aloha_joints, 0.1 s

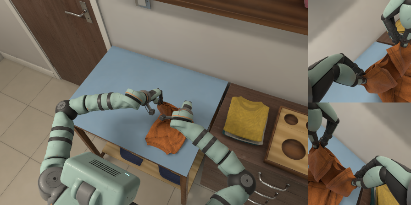R joints 91 44 -58 100 75 -96 103, 621 -34 163, 15 14 -98, 99 3 16, 0, tips 13 32 106, 18 43 106, 4 39 106. L joints 89 55 -59 102 77 -83 90, 628 90 163, 13 -16 -98, -98 11 -15, 0, tips 10 -33 105, 18 -41 105, 3 -43 106. Torso joints 161. Base. Camera 96 -257 1125, 45 32 -83, 46 -89 -10
[1.561, 0.956, -1.033, 1.784, 1.352, -1.445, 1.571, 0.00, 0.010, -0.033, 0.105, 0.018, -0.041, 0.105, 0.003, -0.043, 0.106, 1.584, 0.760, -1.006, 1.742, 1.312, -1.674, 1.797, 0.00, 0.013, 0.032, 0.106, 0.018, 0.043, 0.106, 0.004, 0.039, 0.106, 0.161, 0.000, 0.000, 0.000]

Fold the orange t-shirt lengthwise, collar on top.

[1.564, 0.962, -1.032, 1.799, 1.354, -1.451, 1.582, 0.00, 0.013, -0.045, 0.101, 0.017, -0.033, 0.102, 0.004, -0.039, 0.104, 1.587, 0.766, -1.006, 1.756, 1.316, -1.683, 1.808, 0.00, 0.014, 0.045, 0.101, 0.017, 0.033, 0.102, 0.004, 0.034, 0.104, 0.161, 0.000, 0.000, 0.000]
